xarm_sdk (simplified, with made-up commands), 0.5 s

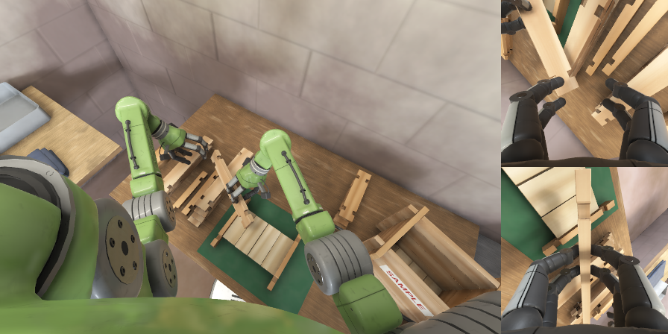R 380 125 122, -30 38 -88, -56 67 48, 8, tips 18 -11 145, 18 13 145, -18 13 146, -18 -11 146. L 490 307 141, 10 -51 -85, -16 84 -52, 61, tips 18 38 146, 18 -38 146, -18 -38 146, -18 38 146. Base. Head 13 60. Camera 98 17 838, 48 11 -87, 22 -97 0
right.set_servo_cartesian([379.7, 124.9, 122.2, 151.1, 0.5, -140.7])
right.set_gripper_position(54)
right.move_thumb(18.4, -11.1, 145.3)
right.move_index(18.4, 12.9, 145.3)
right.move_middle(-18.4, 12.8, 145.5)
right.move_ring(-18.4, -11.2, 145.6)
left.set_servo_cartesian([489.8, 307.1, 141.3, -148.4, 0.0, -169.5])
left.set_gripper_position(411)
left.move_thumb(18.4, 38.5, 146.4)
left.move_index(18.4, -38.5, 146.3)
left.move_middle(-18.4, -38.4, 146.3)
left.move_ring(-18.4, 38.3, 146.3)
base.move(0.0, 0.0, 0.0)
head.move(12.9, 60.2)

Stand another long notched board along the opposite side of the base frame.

right.set_servo_cartesian([338.7, 3.5, 106.7, 172.3, -0.3, -119.8])
right.set_gripper_position(0)
right.move_thumb(18.4, 18.9, 126.4)
right.move_index(18.4, -30.1, 115.3)
right.move_middle(-18.4, -29.9, 114.7)
right.move_ring(-18.4, 31.0, 114.0)
left.set_servo_cartesian([515.7, 349.9, 124.8, -171.4, 0.1, -190.9])
left.set_gripper_position(413)
left.move_thumb(18.4, 38.6, 146.4)
left.move_index(18.4, -38.8, 146.3)
left.move_middle(-18.4, -38.7, 146.3)
left.move_ring(-18.4, 38.1, 146.3)
base.move(0.1, 0.0, 0.0)
